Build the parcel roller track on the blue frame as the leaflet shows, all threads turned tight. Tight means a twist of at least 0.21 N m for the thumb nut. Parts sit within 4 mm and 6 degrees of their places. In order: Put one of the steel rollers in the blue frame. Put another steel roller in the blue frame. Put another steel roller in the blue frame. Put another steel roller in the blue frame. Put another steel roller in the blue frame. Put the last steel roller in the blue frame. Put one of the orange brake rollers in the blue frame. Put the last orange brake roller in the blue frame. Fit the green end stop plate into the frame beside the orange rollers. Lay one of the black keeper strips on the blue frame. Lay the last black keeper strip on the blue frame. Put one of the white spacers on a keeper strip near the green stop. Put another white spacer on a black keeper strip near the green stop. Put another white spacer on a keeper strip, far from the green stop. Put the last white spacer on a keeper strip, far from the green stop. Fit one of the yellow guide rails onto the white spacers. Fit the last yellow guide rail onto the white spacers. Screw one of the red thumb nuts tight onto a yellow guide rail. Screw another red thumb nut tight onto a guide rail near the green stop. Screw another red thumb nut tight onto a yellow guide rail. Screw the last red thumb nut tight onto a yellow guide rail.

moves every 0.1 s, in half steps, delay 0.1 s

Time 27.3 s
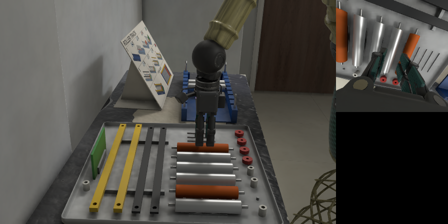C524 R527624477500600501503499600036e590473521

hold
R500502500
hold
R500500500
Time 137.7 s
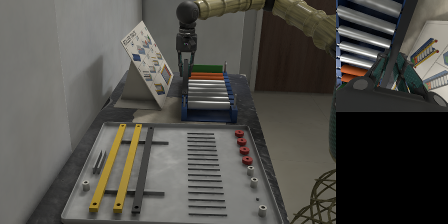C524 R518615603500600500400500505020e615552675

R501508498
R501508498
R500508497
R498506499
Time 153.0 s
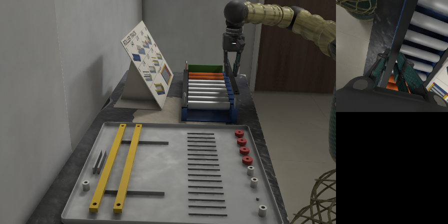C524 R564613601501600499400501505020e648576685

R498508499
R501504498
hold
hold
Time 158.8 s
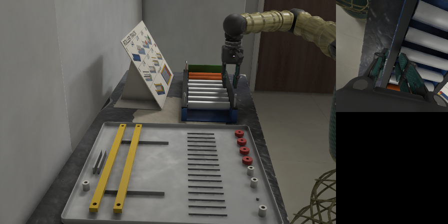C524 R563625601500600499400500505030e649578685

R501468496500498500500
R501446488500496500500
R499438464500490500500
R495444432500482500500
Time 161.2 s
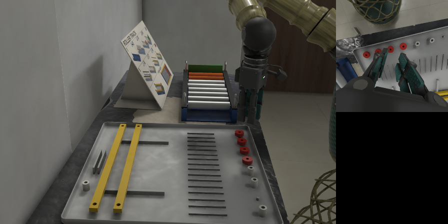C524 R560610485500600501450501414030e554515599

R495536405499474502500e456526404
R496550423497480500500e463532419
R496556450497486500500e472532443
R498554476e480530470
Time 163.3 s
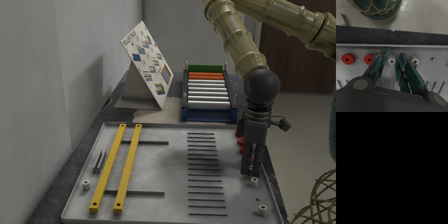C524 R559636462500600500470500405030e539529570

hold
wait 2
R500500500500500500470
hold
hold
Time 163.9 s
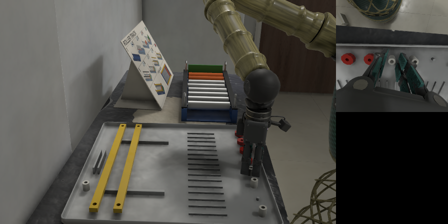C524 R559636462500600500470500405023e539529570

hold
hold
hold
R501494498
R501486498
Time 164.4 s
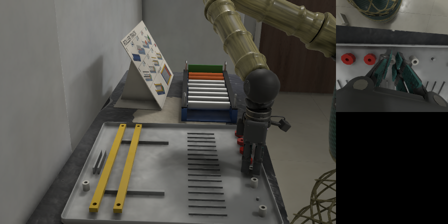C524 R559636462500600500470500405012e539529570

R500470500
R500448503e513476517
R498426513e520468534
R495414531e527462552
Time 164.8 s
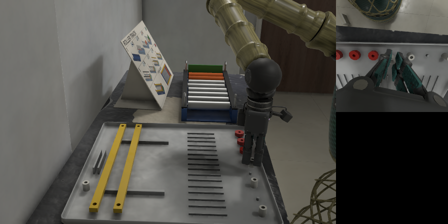C524 R559627462500600500470500405012e541526572

R492414551e533464574
R490424572500498500500e537474591
R485440588501496498500e541486604
R484454597501496498500e544496609
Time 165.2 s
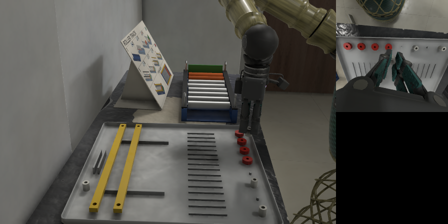C524 R557610475499600499471499404012e548518588

R483464601503496500500e547504609
R484472607503496500500e550510611
R482478606501496498500e554516609
R481484607501496498500e558522607
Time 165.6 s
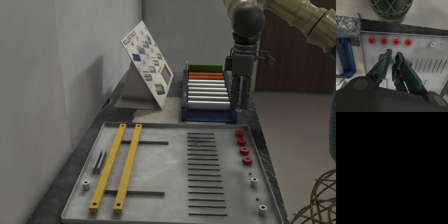C524 R553602497500600499474499403012e558519613

R481490607502496501500e562528602
R483492609502496501500e564532596
R483494609503496500500e566536593
R480498609503496500500e569540589
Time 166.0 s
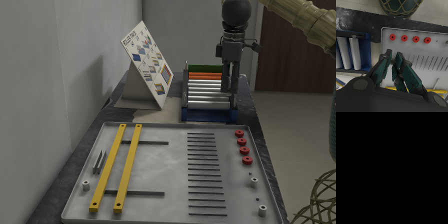C524 R549599521500600499477499403012e572525636

R482500610503496500500e572544585
R482500610503496500500e576544580
R482500610502496501500e575546570
R482502610502496501500e578546566
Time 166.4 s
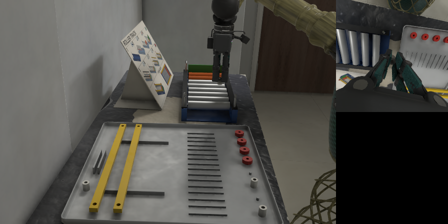C524 R544599545500600499480499402012e587535655

R482502610501496498500e575548560
R480502609501494498500e571550552
R480502609
R482502610503496500500
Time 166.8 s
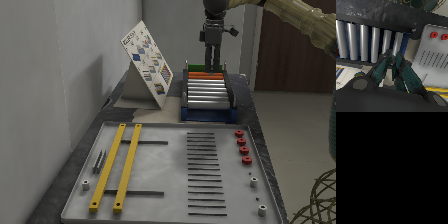C524 R540599569500600498484498401012e604546669

R483502609503496500500
R480500609502496501500
R482500610502496501500
R483502609503496500500
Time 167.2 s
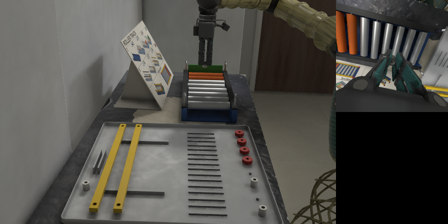C524 R536599593500600498487498401012e619554677

R481502607503496500500
R480502609503496500500
R482502610503496500500
R482502610503496500500
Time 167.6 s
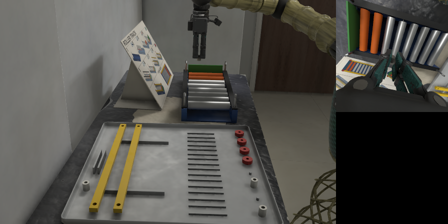C524 R531599616500600499490499400012e630562681

R480500609502496501500
R481500607502496501500
R484506604503496500500
R485518593503496500500
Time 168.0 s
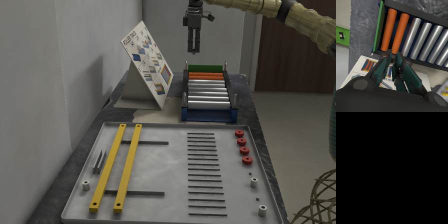C524 R527599640500600498493498400012e637566683

R487528569
R493536540
R497534518
R499522504
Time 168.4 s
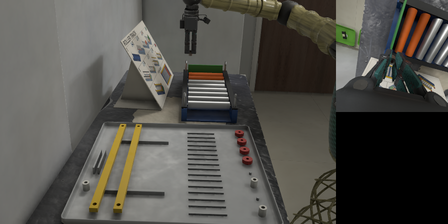C524 R525606653500600499495499400012e639569684

R500510497
hold
hold
hold
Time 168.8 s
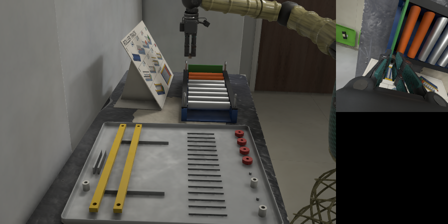C524 R525608654500600499495499400012e640570684

hold
hold
hold
hold
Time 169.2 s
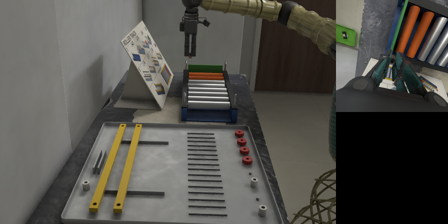C524 R525608653500600500495500400012e640570684

hold
hold
hold
R501498498
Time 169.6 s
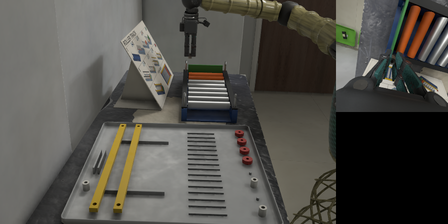C524 R525608654500600499495499400012e640570684

R501498498
hold
hold
hold
hold
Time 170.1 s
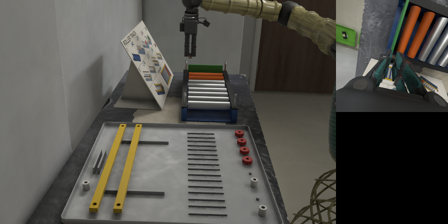C524 R525608653500600499495499400012e640570684

hold
R500500500
hold
hold
